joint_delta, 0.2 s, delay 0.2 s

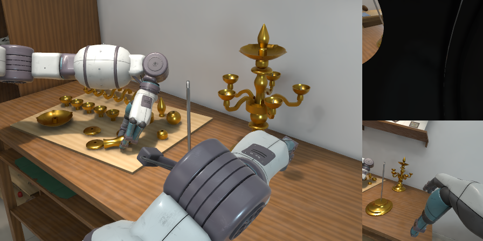R joints 28 44 34 112 85 -79 -9, 603 -498 277, 29 43 -86, 88 23 41, 119, tips 21 -14 152, 30 130 154, 6 130 155. L joints 84 34 -65 71 101 -105 -60, 671 209 36, -44 28 -86, 31 94 15, 19, tips 21 -31 153, 22 -86 155, 9 -54 93. Torso joints 470. Base. Camera 236 -939 664, 44 79 -42, 86 -50 -3

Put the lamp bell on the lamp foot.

Rt500500500i500500500 L500500500500500500500481t502476494i503524493m500501496 B500500500
